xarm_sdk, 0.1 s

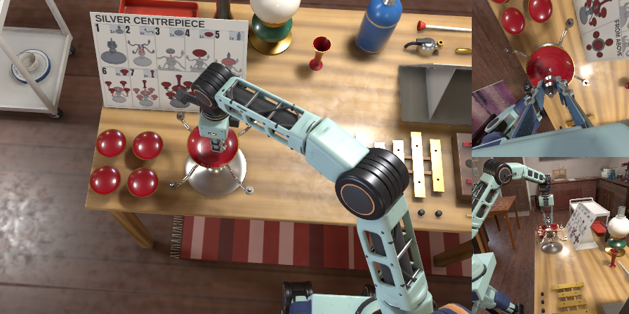R 448 399 243, 1 -1 -100, 99 -13 1, 27. Base. Camera -19 340 1381, 35 1 -94, 5 -100 1
arm.set_servo_cartesian([447.9, 398.5, 242.8, 179.2, 0.4, 82.8])
arm.set_gripper_position(165)
base.move(0.0, 0.0, 0.0)

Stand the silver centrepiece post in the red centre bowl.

arm.set_servo_cartesian([447.7, 398.8, 242.7, 179.2, 0.4, 84.8])
arm.set_gripper_position(85)
base.move(0.1, 0.2, 0.0)
